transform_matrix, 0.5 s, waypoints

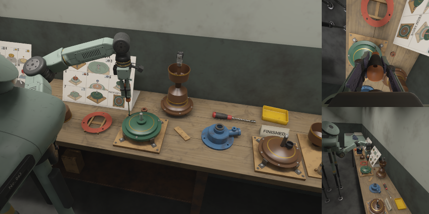R 662 -168 223, 0 0 -100, 98 21 0, 30. Base. Camera -224 -529 934, 74 16 -65, 22 -98 1
matrix: -0.208 0.978 -0.001 0.662 0.978 0.208 -0.001 -0.168 -0.001 -0.001 -1.000 0.223; gripper: 0.030
base: 0.000 0.000 0.000

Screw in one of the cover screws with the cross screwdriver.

matrix: 0.826 0.564 -0.001 0.666 0.564 -0.826 0.000 -0.169 -0.001 -0.001 -1.000 0.221; gripper: 0.021
